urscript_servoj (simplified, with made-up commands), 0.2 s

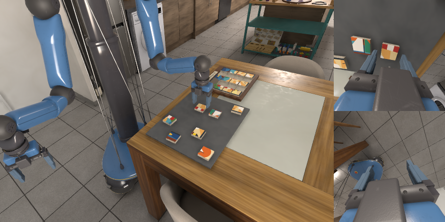R joints 33 16 99 0 -115 -33, 446 -457 854, 0 0 -100, 0 -100 0, 94. L joints 15 0 111 0 -111 -80, 413 308 809, 0 1 -100, -90 -44 0, 66. Torso joints 653. Base. Camera 1068 -208 1452, -69 33 -64, 49 87 -8
right: servoj([0.5841, 0.2755, 1.7292, -0.0007, -2.0047, -0.5843])
right: rq_move(0)
left: servoj([0.2663, -0.0051, 1.9405, -0.0081, -1.9351, -1.3895])
left: rq_move(75)
set_torso([0.653])
set_base([0.000, 0.000, 0.0000])

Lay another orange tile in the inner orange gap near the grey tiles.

right: servoj([0.5843, 0.2759, 1.7281, -0.0002, -2.0045, -0.5843])
left: servoj([0.2605, -0.0030, 1.9292, -0.0026, -1.9262, -1.3964])
set_base([0.000, 0.000, -0.0004])
